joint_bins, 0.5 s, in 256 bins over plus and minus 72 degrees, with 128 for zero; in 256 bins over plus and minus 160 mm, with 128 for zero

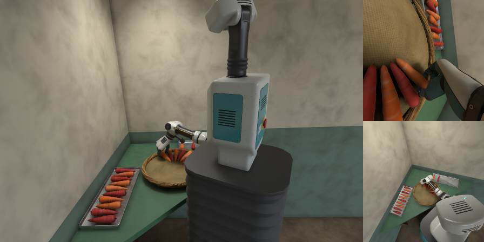R joints 21 12 79 32 -70 -79, 551 -282 54, 32 -28 -91, 41 90 -14, 17, tips 15 25 124, 15 69 125, 7 45 62, -10 43 56, -22 42 51. Torso joints 453. Base. Camera -201 662 717, 50 -80 -34, -86 -52 -5

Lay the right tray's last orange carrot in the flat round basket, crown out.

128 128 129 128 127 129 51 128 128 128 128 129 128 128 127 133 128 125 132 128 127 131 128 128 128 128
